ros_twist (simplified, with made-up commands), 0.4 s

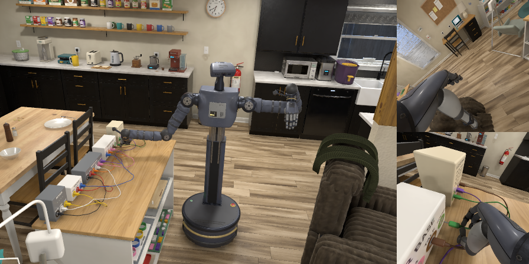R 90 -763 30, -4 -40 -92, -100 10 0, 0, tips 17 36 106, 19 53 108, 6 44 67, -10 42 59, -21 40 54. L 410 452 472, 0 0 -100, -100 0 0, 96, tips 15 12 123, 21 -106 124, 4 -106 125, -13 -107 122, -28 -104 102. Base. Camera 2222 89 1198, -90 -10 -42, -12 99 4

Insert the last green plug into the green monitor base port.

right_twist: {linear: {x: 0.000, y: -0.016, z: -0.002}, angular: {x: 0.00, y: 0.00, z: 0.00}}
right_gripper: {position: 0.000}
right_thumb: {thumb_x: 0.000, thumb_y: 0.000, thumb_z: 0.000}
right_index: {index_x: 0.000, index_y: 0.000, index_z: 0.000}
right_middle: {middle_x: 0.000, middle_y: 0.000, middle_z: 0.000}
right_ring: {ring_x: 0.000, ring_y: 0.000, ring_z: 0.000}
right_little: {little_x: 0.000, little_y: 0.000, little_z: 0.000}
left_twist: {linear: {x: 0.000, y: 0.000, z: 0.000}, angular: {x: 0.00, y: 0.00, z: 0.00}}
left_gripper: {position: 0.096}
left_thumb: {thumb_x: 0.000, thumb_y: 0.000, thumb_z: 0.000}
left_index: {index_x: 0.000, index_y: 0.000, index_z: 0.000}
left_middle: {middle_x: 0.000, middle_y: 0.000, middle_z: 0.000}
left_ring: {ring_x: 0.000, ring_y: 0.000, ring_z: 0.000}
left_little: {little_x: 0.000, little_y: 0.000, little_z: 0.000}
cmd_vel: {linear: {x: 0.000, y: 0.000}, angular: {z: 0.000}}
